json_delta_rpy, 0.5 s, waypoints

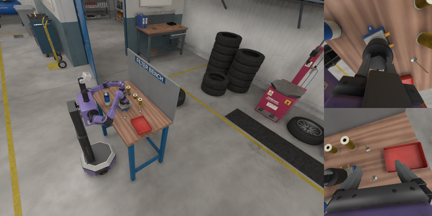R 484 -233 1274, 57 1 -82, 3 -100 0, 94. L 483 25 1181, 0 0 -100, 88 -48 0, 41. Base. Camera -13 -1639 2517, 43 62 -66, 86 -50 9

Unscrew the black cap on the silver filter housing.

{"right": {"position": {"x": -0.2, "y": -0.1, "z": 0.1}}, "left": {"position": {"x": 0.1, "y": -0.1, "z": 1.8}, "rotation": {"roll": 0.0, "pitch": 0.0, "yaw": 56.4}, "grip": 0.34}}
